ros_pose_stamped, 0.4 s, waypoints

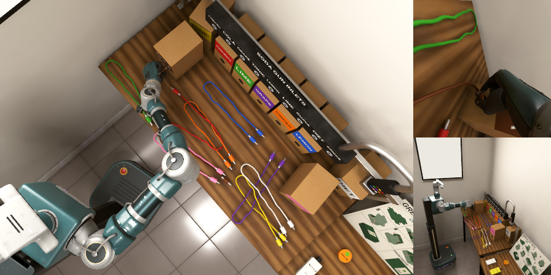R 672 87 54, 64 -17 -75, 27 96 0, 3, tips 17 34 124, 16 60 124, 7 44 63, -11 43 56, -22 42 51. Base. Camera 445 -281 1338, 7 4 -100, 56 -83 1
pose: {position: {x: 0.6721, y: 0.0874, z: 0.0537}, orientation: {x: 0.127, y: 0.927, z: -0.046, w: 0.350}}
gripper: {position: 0.0030}
thumb: {thumb_x: 0.0169, thumb_y: 0.0343, thumb_z: 0.1236}
index: {index_x: 0.0157, index_y: 0.0601, index_z: 0.1245}
middle: {middle_x: 0.0066, middle_y: 0.0444, middle_z: 0.0631}
ring: {ring_x: -0.0106, ring_y: 0.0426, ring_z: 0.0559}
little: {little_x: -0.0221, little_y: 0.0418, little_z: 0.0510}
base: {forward: 0.0000, left: 0.0000, turn_left: 0.000}

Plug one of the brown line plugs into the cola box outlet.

pose: {position: {x: 0.6783, y: 0.0828, z: 0.0545}, orientation: {x: 0.130, y: 0.926, z: -0.048, w: 0.352}}
gripper: {position: 0.0000}
thumb: {thumb_x: 0.0206, thumb_y: 0.0666, thumb_z: 0.1075}
index: {index_x: 0.0224, index_y: 0.0280, index_z: 0.1080}
middle: {middle_x: 0.0066, middle_y: 0.0445, middle_z: 0.0631}
ring: {ring_x: -0.0098, ring_y: 0.0421, ring_z: 0.0564}
little: {little_x: -0.0214, little_y: 0.0410, little_z: 0.0516}
base: {forward: -0.0002, left: 0.0001, turn_left: 0.000}
